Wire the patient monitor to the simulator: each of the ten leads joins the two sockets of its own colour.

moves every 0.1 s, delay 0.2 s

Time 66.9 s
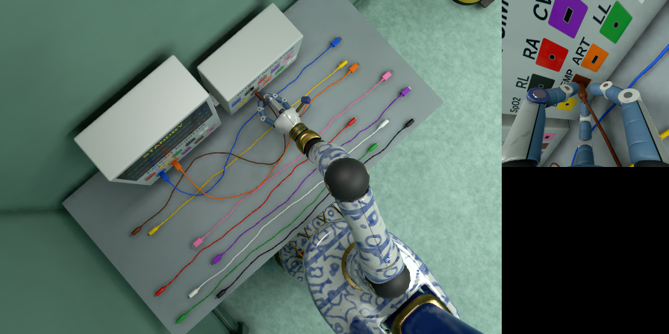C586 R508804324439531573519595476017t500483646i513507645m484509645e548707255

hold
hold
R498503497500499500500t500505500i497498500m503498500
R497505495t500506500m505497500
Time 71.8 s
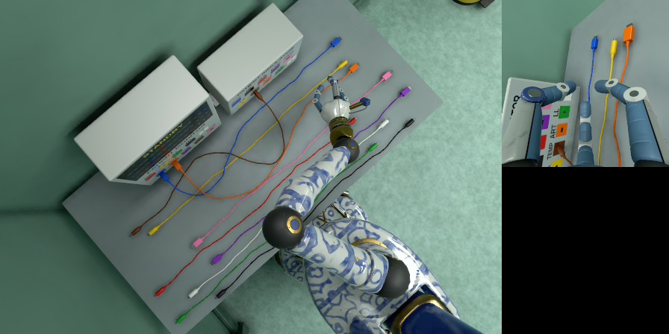C586 R560793333497549587499587451033t500476646i521512646m479512647e514720228

R516507517495519500500e505500510
R517509517495518500500e510496516
R519514516495515500500e510503520
R520519515497511500500e507514521
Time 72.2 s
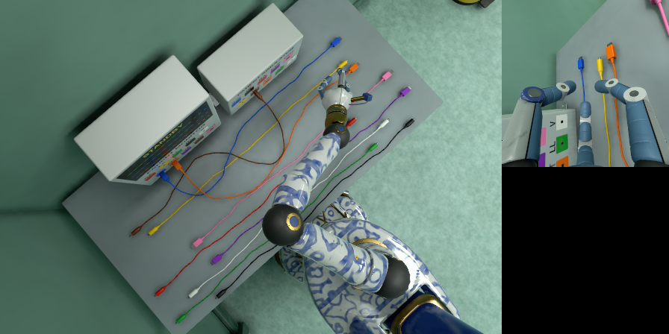C586 R567796340520555581485584447033t500476646i521512646m479512647e515721230

R516520511498506500500e503519517
R511516506499503500500
R506509503
hold
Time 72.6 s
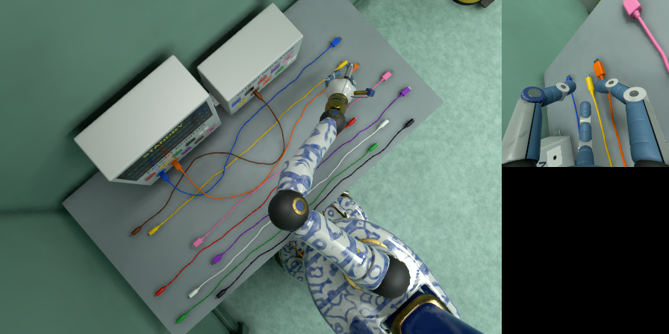C586 R575803345533558574476581447033t500476646i521512646m479512647e518726238

hold
hold
R500498500500504500500i499500500m501499500
R500496500500508500500t500506498i492496497m508495497
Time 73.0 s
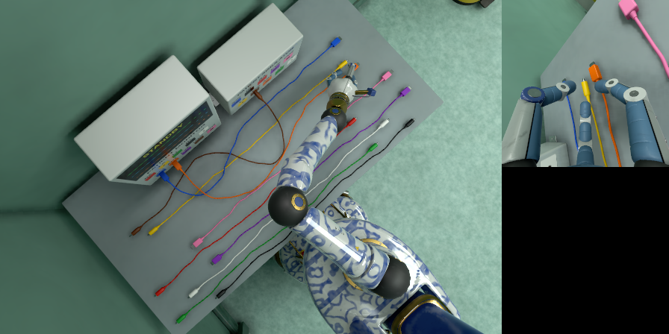C586 R577805346533559574476581447033t500476646i521512646m479512647e518728240

R501494501500511500500t500501500i499499500m501499500
R501493501500514500500t500506498i493496497m508496497
R501496502500516500500t500498501i503501501m497502501
R501500502500517500500e521485515
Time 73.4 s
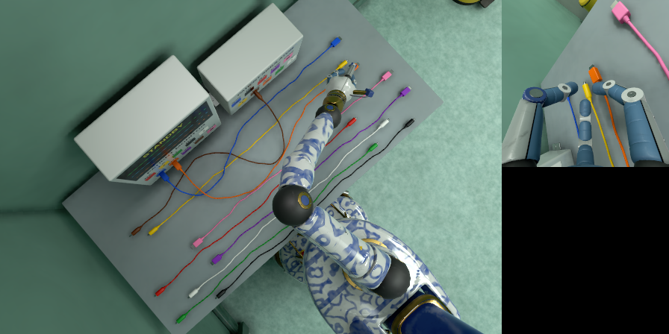C586 R577804346542558569469581450025t500479646i518510645m483510646e520724241

R500504502500516501500i504502502
R500505502500513501500
R501505501499510500500
R501504500499507500500
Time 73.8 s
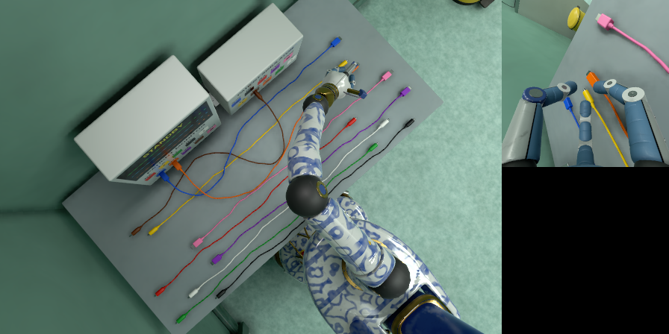C586 R578804347557559558458581459029t500478646i519511646m481511646e528718246

Re505500505
R500501500500501500500
hold
hold
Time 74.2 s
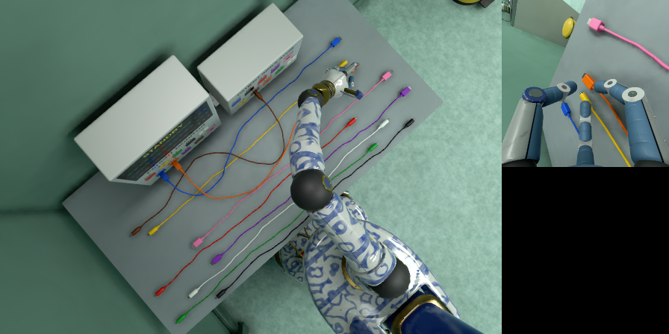C586 R578805346561559552455581462029t500477646i520511647m481511646e530719249

R503502502
R506505506
R509508509
R511510510
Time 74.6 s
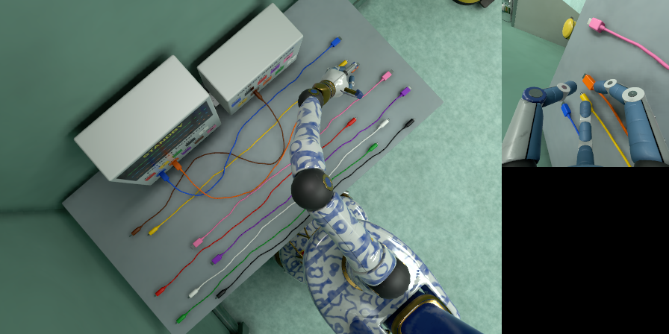C586 R579806347561559552455581462029t500477646i520511647m481511646e531719250

R509511508
R506511505
R503508503
R502508502t500502500i498499500m501501501
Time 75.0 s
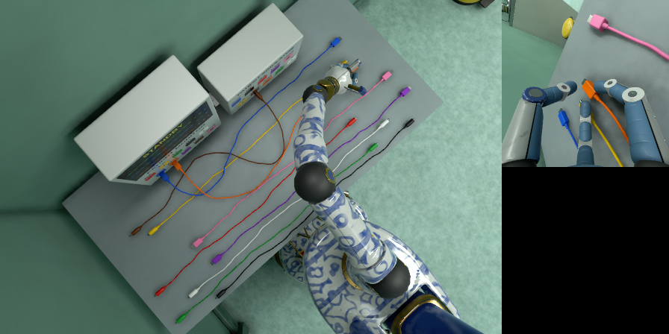C586 R582810351561559552455581462029t500477646i520511647m481510646e533723254

R502507501t500508500i493496500m506499501
R501506500i494497500m505499501
R500505499t500504499i495498498m505498498
R500504500t500505497i491497495m509496495
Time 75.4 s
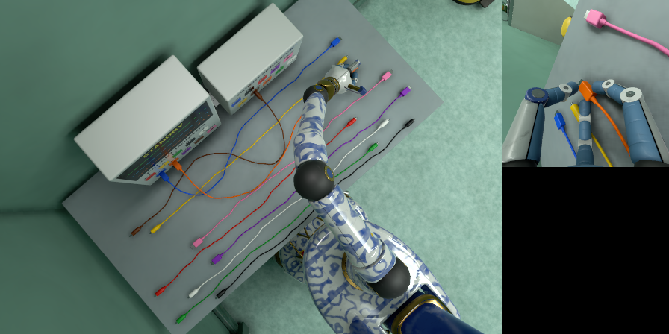C586 R583813351561559552455581462024t500480646i518509646m482510647e533725255

R500504500t500506497i489497495m511496495
R500503500i490498496
Rt500502499
hold
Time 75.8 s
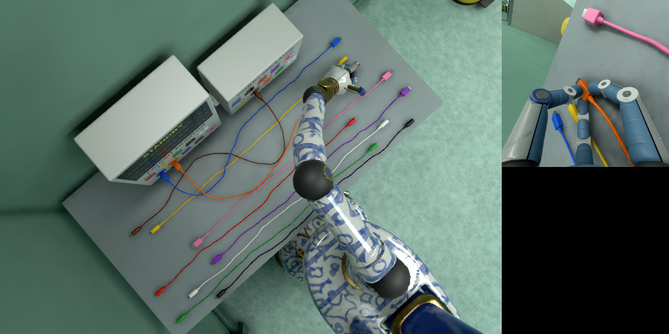C586 R583814351561559553455581462012t500489644i515503644m485504645e533727256

Rm510500496
hold
R501500500t500502499i488499495m511499495
R500495501t500504498i486498494m514498494
R500488501500499500500m514497493
R499477501501497500500i486497493
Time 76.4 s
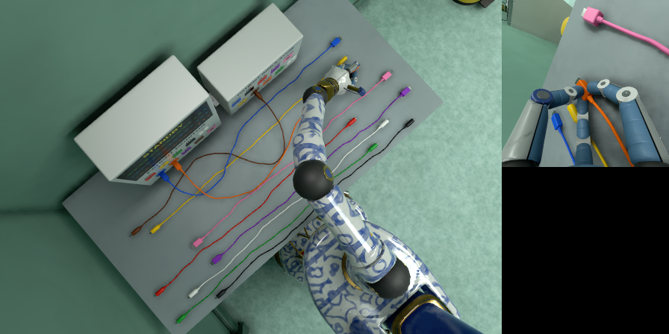C586 R583814351561559552455581462011t500490643i515503644m485503645e533727256

R496469500501495500500t500502499i485497493
R487468497500490500500m514497493
R479473492500486500500
R474482488500483500500
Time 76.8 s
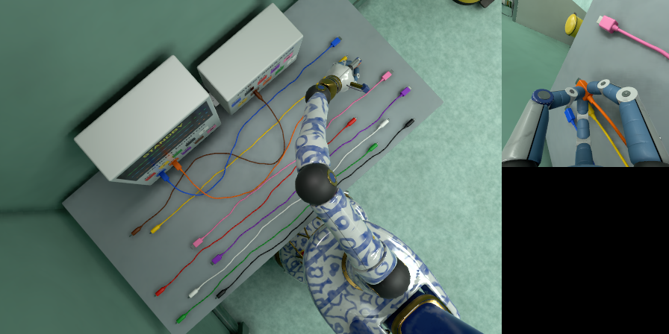C586 R581804352558559556457581460010t500491643i514503644m486503645e533720253

R472491486500481500500
R472496486500481500500m515497493
R472497485500481500500
R472496486500481500500t500501499i485498493
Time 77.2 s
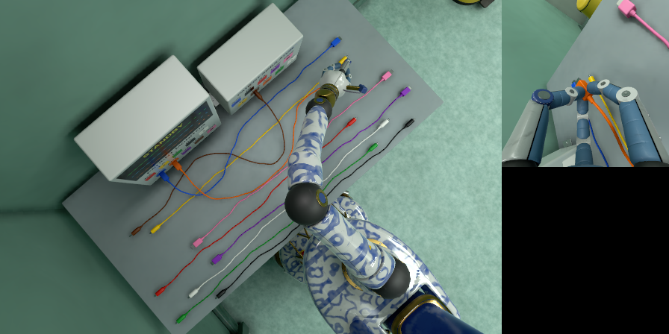C586 R570798347542559569469581450010t500491643i514503644m486503645e527713242

R471496486500481500500
R472496486500481500500
R474496486500481500500
R476497487500480500500t500501500
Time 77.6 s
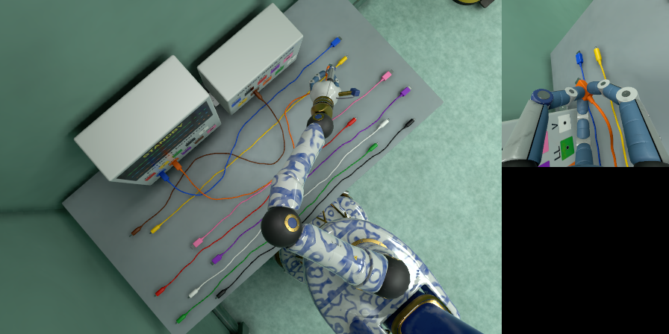C586 R558796342521559578483581443010t500491642i514503644m486503645e513722228

R478499488500480500500
R480500488500481500500
R482500488500481501500
R482500488500481501500
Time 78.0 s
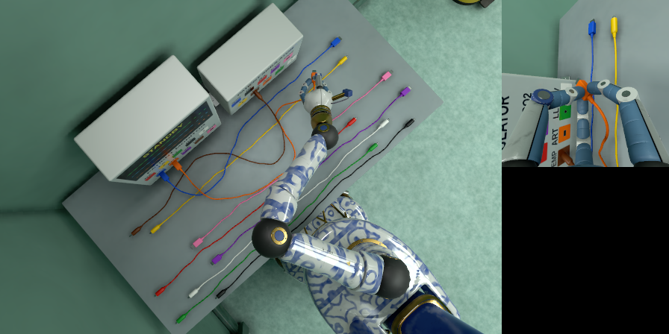C586 R547795336499559580500580441010t500491643i514503644m486503645e508729221

R482500488500481500500
R481500488500481500500i484498493
R481500488500480501500e502504508
R482500489499480501500e503503510
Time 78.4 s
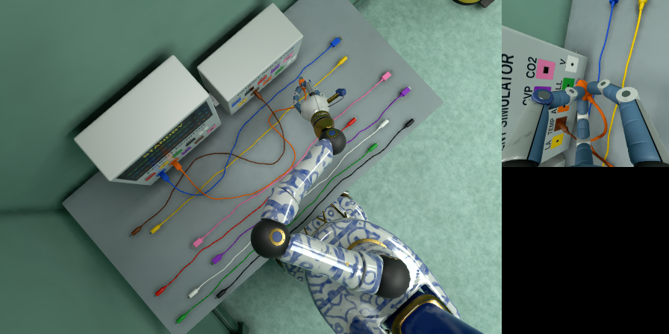C586 R539795331477559577516581443010t500491643i514503644m486503645e507731221

R483501489499481500500e504502511
R481502490499481500500m515498492e505501512
R480505492500481501500e504505513
R480513500500486501500i484498492
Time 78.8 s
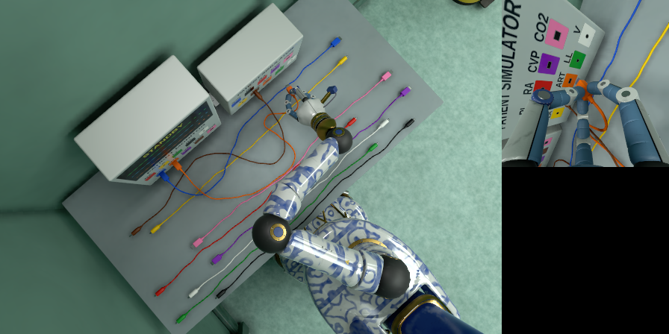C586 R530795326457560568531580449010t500491643i514503645m486503645e508732224

R481520508500492500500
R486519510499496500500
R491514509
R496507505
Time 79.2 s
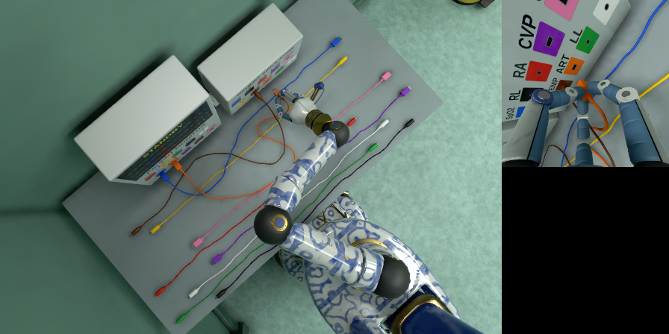C586 R521802327445560559539580455010t500491643i514503644m486503644e509736228

Rm516498493
hold
R500500500
Rt500502499i482497491m518496491
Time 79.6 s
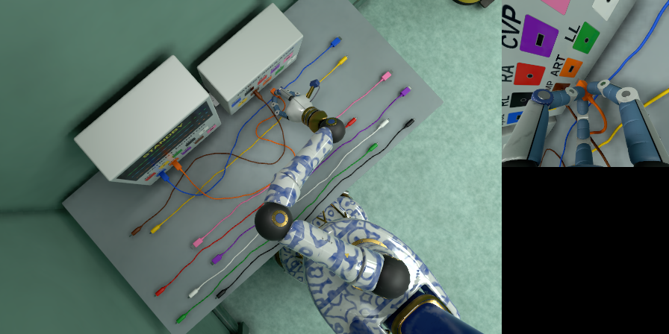C586 R520804329445560558539580455010t500491643i514503644m486503645e510738230

R500498502501502500500t500504498i479495489m521495489
R500497504502503500500t500505498i479495488m521494488e497503495
R499497506502503499500t500504498i478495488
R498498506502502499500
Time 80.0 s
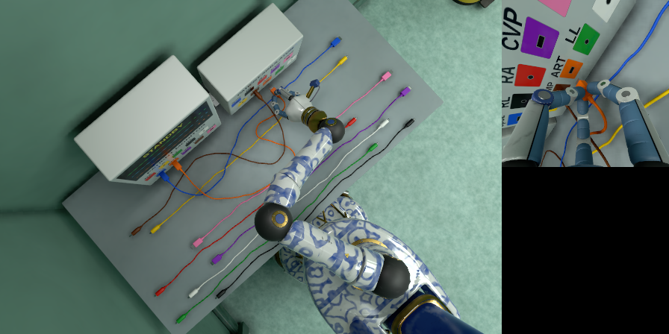C586 R520804329446559560538581455009t500491642i514503644m486503645e510738230

R498498506501502500500m521495488
R497499505
R496499504i478495487
R496500504
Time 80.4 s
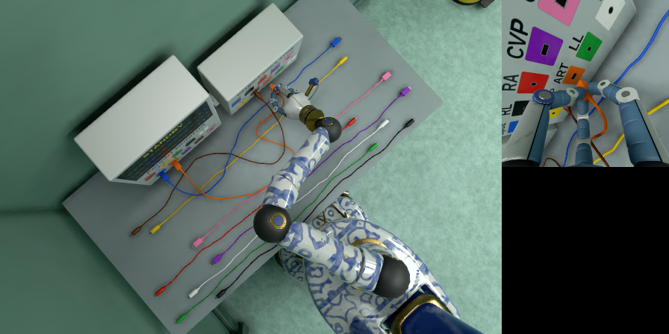C586 R519803332448559562537581455009t500492642i514503644m486503645e509738229

R497500504m522495488
R497500504
R497500504
R497500504
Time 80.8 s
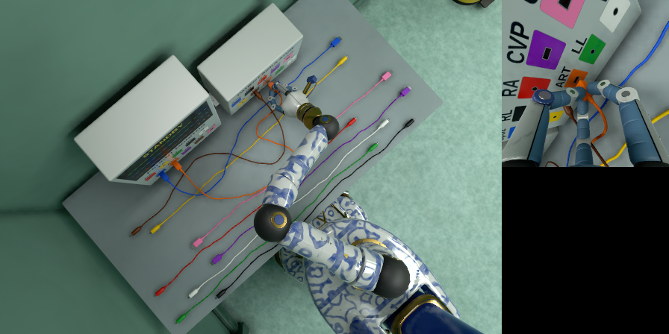C586 R518803334448559562537581455009t500492642i514503644m486503645e509738229

R497500504t500502499
R496500504
R495500504i478496487m521495488e499505500
R494500505i478496488e499505500
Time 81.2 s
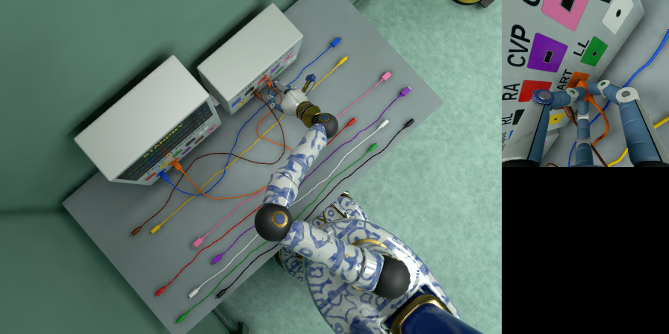C586 R517803335448559562537581455008t500492642i514503644m486504645e510738230

Re500503501
R496501504
hold
hold
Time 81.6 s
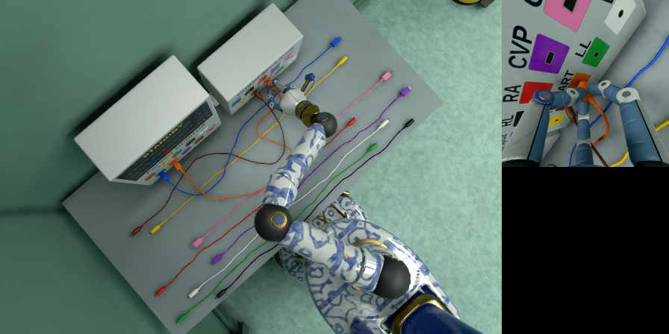C586 R516803335448559562537581455008t500493642i513504644m486505644e509739230

R496501504499500502500
R497501504497500504500
R497500504499498502500t500500501
R496500504505496495500
R495501504506500493500m522494488
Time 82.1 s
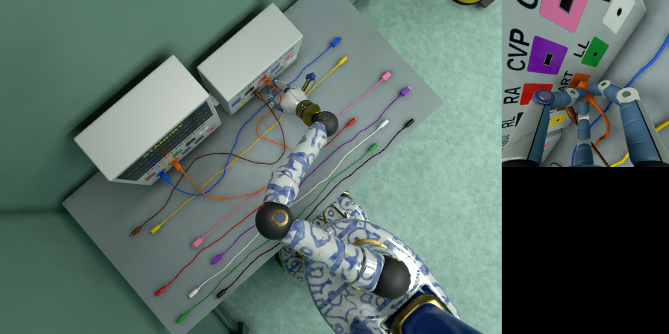C586 R516803335447559561535581453008t500493642i513504644m486505644e510738231

R493501503501507499500
R495501503496505503500
R497500505494495503500
R498501506498492501500i478494487
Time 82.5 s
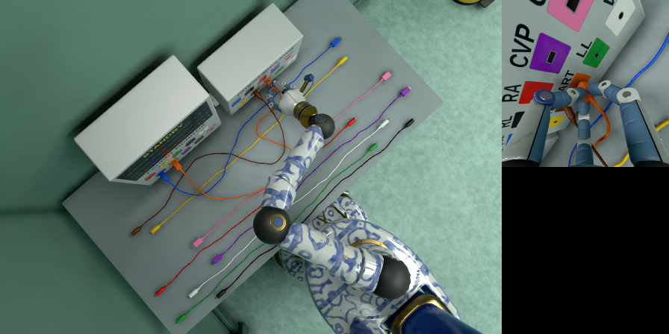C586 R516803335451559564538581455008t500493642i513505644m486505644e509739228

R496502504506498500500
R494502502507503500500
R495502503502502500500
R496501504498500501500
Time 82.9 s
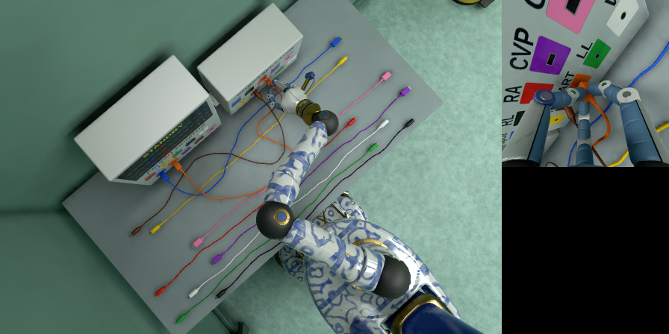C586 R516803335448558563538582457008t500493642i513505644m486505644e510738231

R496501504498500501500
hold
hold
R496501504499500502500i478495487
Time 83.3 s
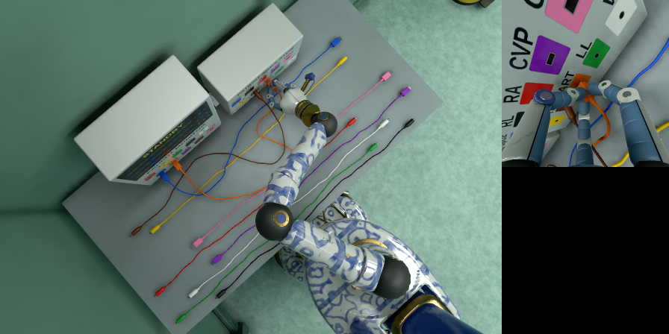C586 R516803335448558562537581455008t500493642i514504644m486506644e510737231

R496501504496500504500
R496501505498499502500
R495500504505497495500
R494500503506499493500t500499500
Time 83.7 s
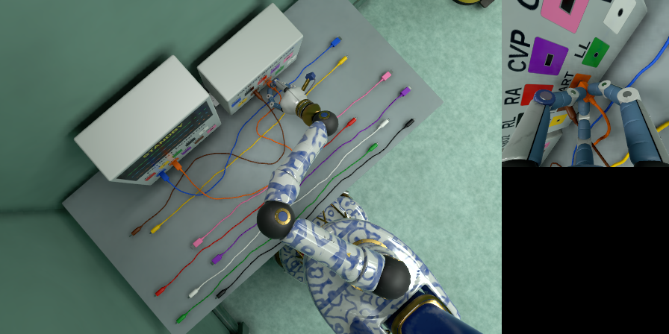C586 R516803336446559561535581452008t500493642i514505644m486506644e511736232

R493501503502506499500i477495488
R494501504497505503500
R497500506494496503500
R498500506498492501500
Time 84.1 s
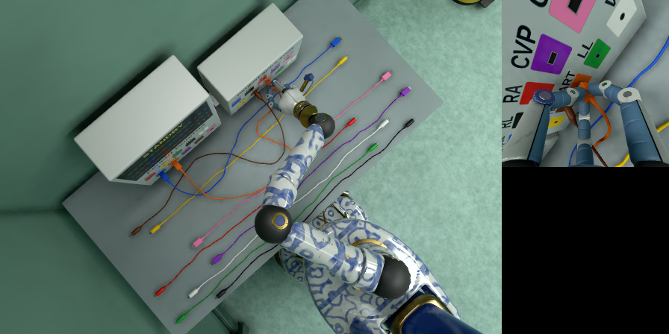C586 R516803335451559564537581454009t500492642i514505644m486506644e509737229

R496502504506498500500
R494503502507503500500m522493488
R494502503501502501500
R495501505498500501500
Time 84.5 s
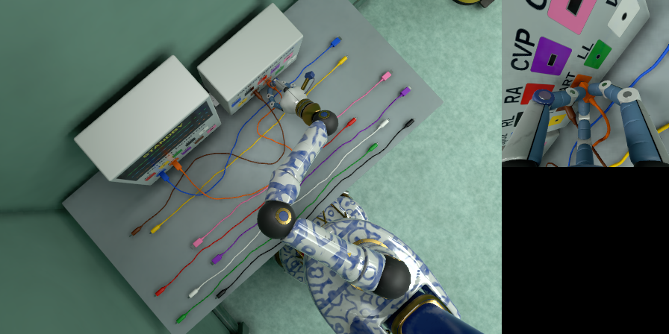C586 R516803335448558563539582457009t500492642i513505644m486506644e511736232

R495500505
R495500504500500500500
hold
hold
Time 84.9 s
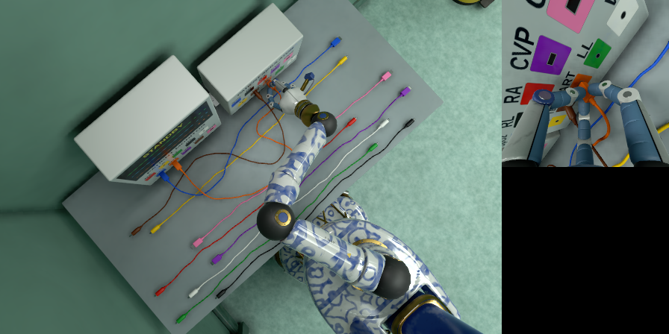C586 R516803336448559562538581455009t500492642i513505644m486506644e511735231

R496501505499500502500m522492488
R496501505496500505500
R496501505498499502500
R495502505505497495500
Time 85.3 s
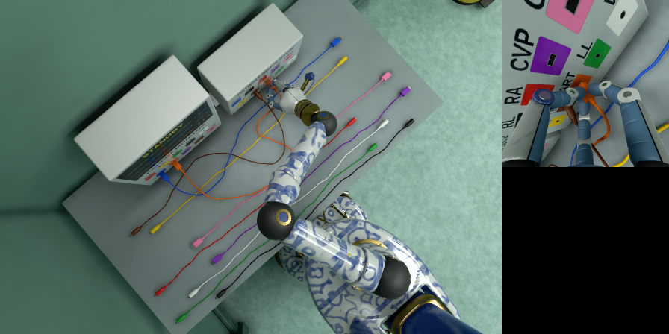C586 R516803336447559562536581454009t500492642i513505644m486506644e511735231

R494501504507499494500i478494487
R493501502502506499500m522493488
R495500503497506503500
R498500505494496503500
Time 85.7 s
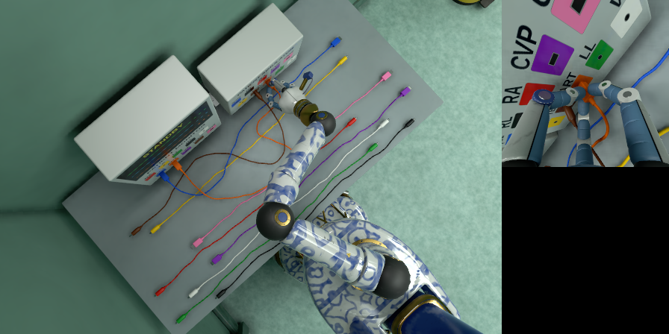C586 R515803336449559563540581457009t500492642i513505643m485505644e511735231

R498500506498492501500
R496502504505498500500
R495502502507503500500i478494488
R495501504502502500500
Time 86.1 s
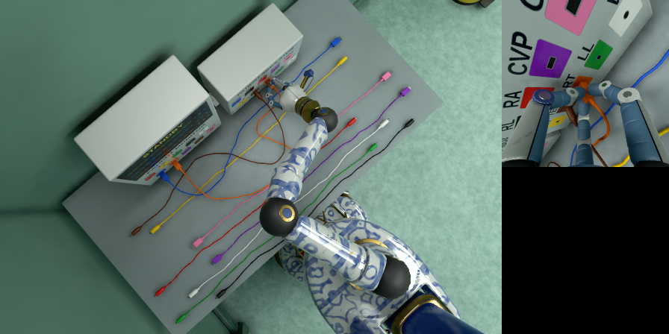C586 R515803337446560560539580455009t500492642i513505643m485506644e512733234

R495500505498500501500i478494488
R495500505498500501500
R495500504
hold
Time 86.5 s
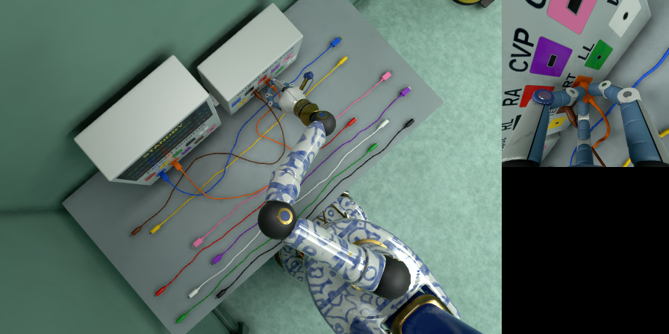C586 R515803336448558562538581455009t500492642i513505643m485505644e511734232

hold
R496500504
R496499504i484494492m517494492
R496498503i494498498m506498498
R497497503t500499500i501500500m499500500
R498497502t500498500i501500500m499500500
R500498499500500500500t500497500i501500499m499500499
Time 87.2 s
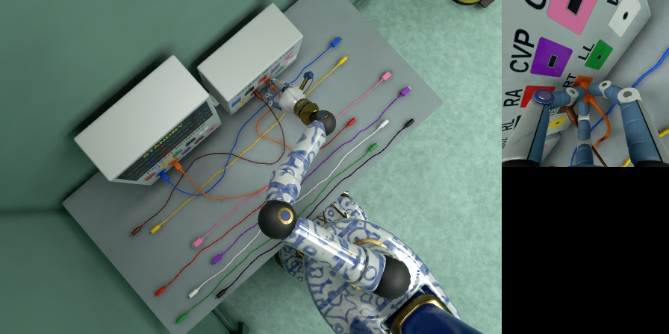C586 R515803336448559562537581455010t500492642i514505644m485506644e512733232

R504498495t500497500i501501499m499501499
R508497491
R514493485m499501500e498495493
R520487480500501500500t500498500e498491490
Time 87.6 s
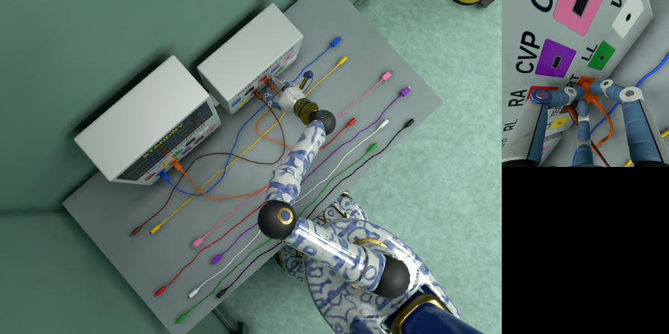C586 R515802336448558562537581455015t500489642i516506644m483506644e512732232

R523474482500505500500t500493503i501502502m499502502e499479485
R524461488500509500500t500492504i502504503m499504503e501471481
R523456495500513500500t500495503i502503502m500503501e503469479
R522461502499516500500t500505499i493498498m508497497e503473479
